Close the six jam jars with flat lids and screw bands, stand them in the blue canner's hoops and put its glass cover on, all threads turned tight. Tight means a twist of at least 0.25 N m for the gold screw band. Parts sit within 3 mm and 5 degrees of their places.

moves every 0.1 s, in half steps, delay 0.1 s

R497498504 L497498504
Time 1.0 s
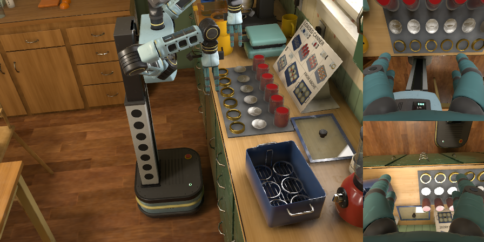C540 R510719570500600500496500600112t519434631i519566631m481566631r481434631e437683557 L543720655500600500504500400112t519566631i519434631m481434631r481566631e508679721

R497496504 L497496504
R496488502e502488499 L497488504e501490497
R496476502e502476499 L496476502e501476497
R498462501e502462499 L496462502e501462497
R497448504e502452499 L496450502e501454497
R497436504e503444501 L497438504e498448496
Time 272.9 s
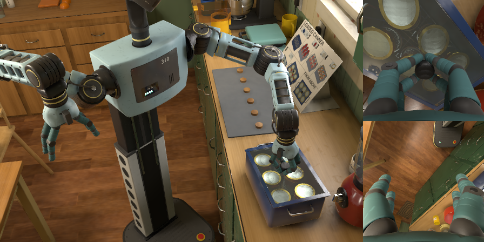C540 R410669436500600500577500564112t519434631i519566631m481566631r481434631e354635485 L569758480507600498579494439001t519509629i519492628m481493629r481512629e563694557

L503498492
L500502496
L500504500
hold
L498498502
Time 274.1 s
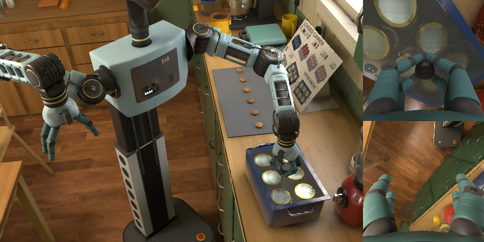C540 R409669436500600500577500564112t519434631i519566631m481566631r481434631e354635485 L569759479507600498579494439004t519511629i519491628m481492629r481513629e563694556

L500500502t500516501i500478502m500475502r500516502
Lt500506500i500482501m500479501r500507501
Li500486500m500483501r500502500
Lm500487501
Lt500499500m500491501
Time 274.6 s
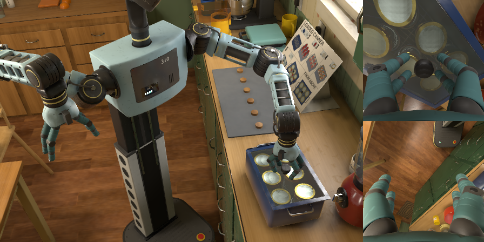C540 R409669436500600500577500564112t519434631i519566631m481566631r481434631e354635485 L569758478506600498579494439049t518531631i519466631m481467630r481531631e563694555

L498500504i500498500m500494501
L498480504i500506500m500495501
L498454504i500508500m500497501
L500422504m500504500
L500406504m500508500
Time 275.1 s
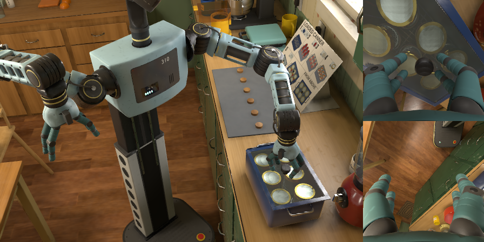C540 R410670436500600500577500564112t519434631i519566631m481566631r481434631e354635485 L569756478506600498579494439050t518531631i519465631m481460631r481530631e563693556

L500412504m500508500
L500432502
L500460502m500503500
L500482502
hold
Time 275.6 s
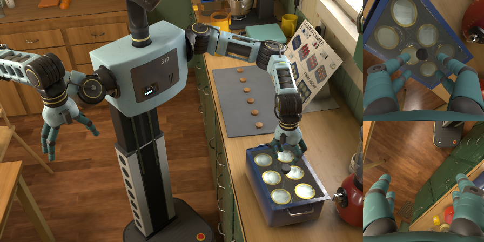C540 R409669436500600500577500564112t519434631i519566631m481566631r481434631e354635485 L569740479507600498579493439046t518531631i519469631m481468631r481530631e565687556

hold
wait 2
L500498504
L499500506
hold
hold
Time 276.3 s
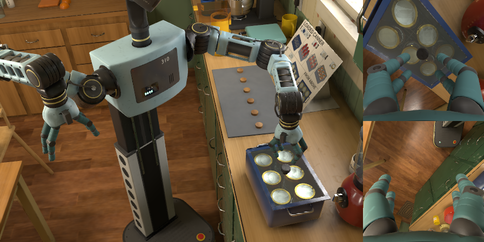C540 R409669436500600500577500564112t519434631i519566631m481566631r481434631e354635486 L569739479507600498579494439046t518531631i519469631m481469631r481530631e565687557

hold
L502518502502500504500
L502540500501500508500t500496499i500506499m500507499r500494499
L502558498503500510500t500498500i500502500m500502500r500499500
L502564500501500508500t500495499i500507499m500508499r500492499
L502564500501500506500t500501501i500499501m500499501r500501501
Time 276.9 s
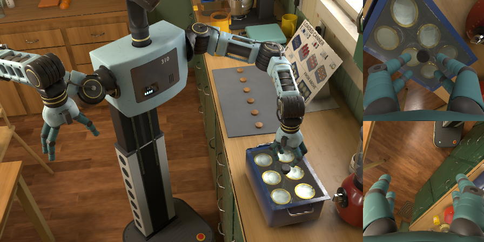C540 R409669436500600500577500564112t519434631i519566631m481566631r481434631e354635485 L570744479503600499579497439041t518528631i519472630m481472631r481528631e564689556

L500560502m500498500
L500550502
L498540504t500501500m500498500r500502500
L500524504
hold
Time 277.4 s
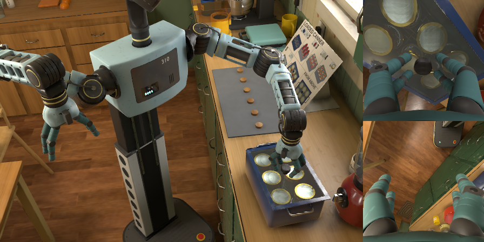C540 R409669436500600500577500564112t519434631i519566631m481566631r481434631e354635486 L570757478500600500579500439042t518529631i519471631m481471631r481528631e562694554

L500502502
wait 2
Lt500495500i500505500m500505500r500495500
hold
Lt500495500i500505500m500505500r500495500
Lt500495500i500505500m500505500r500495500
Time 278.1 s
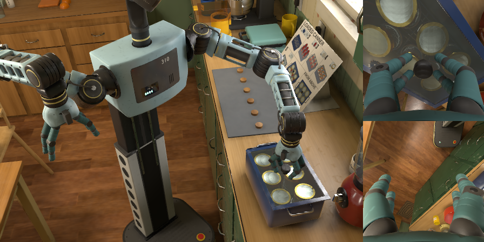C540 R409669436500600500577500564112t519434631i519566631m481566631r481434631e354635486 L570758478500600500579500439036t518526631i519474631m481474631r481526631e562694554

Lt500495500i500505500m500505500r500495500
Lt500495500i500505500m500505500r500495500
Lt500495500i500505500m500505500r500495500
Lt500495500i500505500m500505500r500495500
Lt500495500i500505500m500505500r500495500
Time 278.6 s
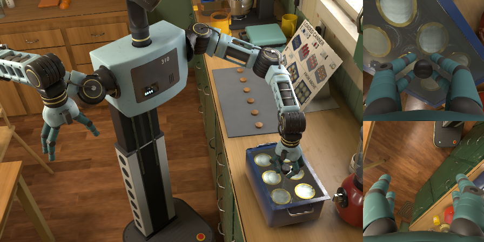C540 R409669436500600500577500564112t519434631i519566631m481566631r481434631e354635486 L570758478500600500579500439022t518519631i519480631m481480631r481519631e562694554

Lt500495500i500505500m500505500r500495500
Lt500495500i500505500m500505500r500495500
Lt500495500i500505500m500505500r500495500
Lt500499499i500502499m500503499r500498499
Lt500495497i500508496m500509496r500492496
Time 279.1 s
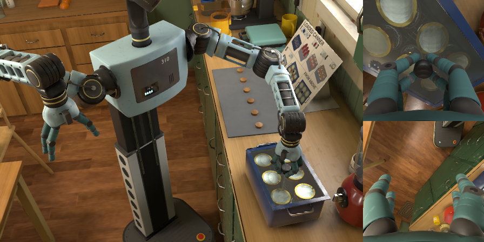C540 R409669436500600500577500564112t519434631i519566631m481566631r481434631e354635486 L570758478500600500579500439008t519511631i519487631m481486632r481513631e562694554

Lt500492495i500513493m500514493r500486493
Lt500491496i500514493m500515493r500485493
L500494502i500512495r500487494
L498488502t500494498m500512495r500488495
L498482502
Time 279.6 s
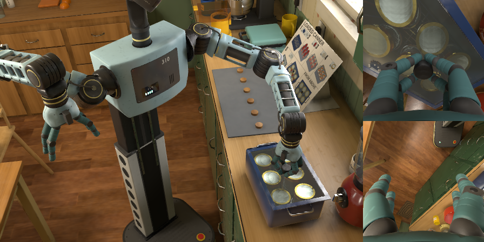C540 R410669436500600500577500564112t519434631i519566631m481566631r481434631e354635486 L570759478500600500579500439003t519509629i519490629m481489630r481510630e562695554

L498476502t500493497i500513494m500514494r500486494
L497474506t500494497i500511495m500511495r500488494
L495474512
L494480518t499492497i500513494m500513494r500485493
L494486520t499491496i500515493m500515493r500484492
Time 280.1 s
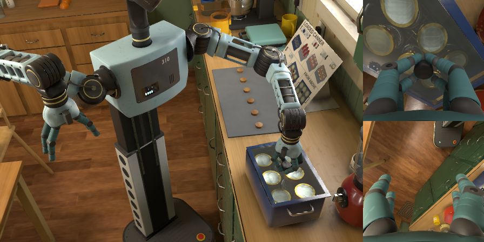C540 R410669436500600500577500564112t519434631i519566631m481566631r481434631e354635486 L569754479500600500579500439002t519509629i519491629m481490630r481510630e563693556

L494492518t499490496i500517492m500517492r500482491
hold
L497496506
hold
hold
L498502502
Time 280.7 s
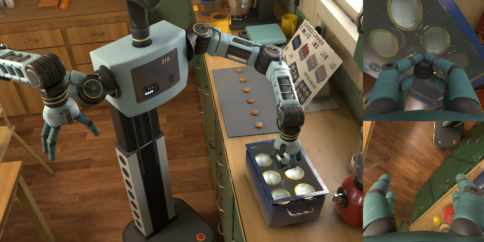C540 R410669436500600500577500564112t519434631i519566631m481566631r481434631e354635486 L569754481500600500579500439000t519508629i519491629m481490630r481510629e564693558

L496508504
L496514504
L498516504
L498514502
L498512502
